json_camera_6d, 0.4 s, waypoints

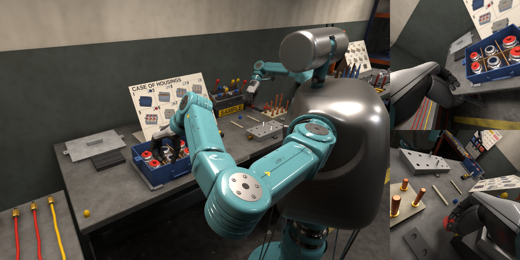R 341 -161 1467, 0 88 47, -65 36 -67, 6, tips 15 33 124, 21 55 125, 4 53 124. L -86 88 755, 0 88 47, 90 20 -39, 22, tips 15 -28 124, 21 -65 126, 4 -66 126. Base. Camera 1463, 0 -88 -47
{"right": {"position": [0.341, -0.161, 1.467], "rotation": [0.757, 0.304, -0.578, -0.653, 0.355, -0.669], "gripper": 0.006, "thumb": [0.015, 0.033, 0.124], "index": [0.021, 0.055, 0.125], "middle": [0.004, 0.053, 0.124]}, "left": {"position": [-0.086, 0.088, 0.755], "rotation": [0.435, -0.420, 0.797, 0.900, 0.202, -0.385], "gripper": 0.022, "thumb": [0.015, -0.028, 0.124], "index": [0.021, -0.065, 0.126], "middle": [0.004, -0.066, 0.126]}, "base": [0.000, 0.000, 0.000]}

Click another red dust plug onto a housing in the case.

{"right": {"position": [0.322, -0.216, 1.408], "rotation": [0.740, 0.307, -0.599, -0.673, 0.349, -0.652], "gripper": 0.000, "thumb": [0.016, 0.048, 0.120], "index": [0.021, 0.045, 0.122], "middle": [0.004, 0.050, 0.123]}, "left": {"position": [-0.086, 0.088, 0.755], "rotation": [0.435, -0.420, 0.796, 0.900, 0.202, -0.385], "gripper": 0.022, "thumb": [0.015, -0.028, 0.124], "index": [0.021, -0.066, 0.126], "middle": [0.004, -0.066, 0.126]}, "base": [0.000, 0.000, 0.000]}
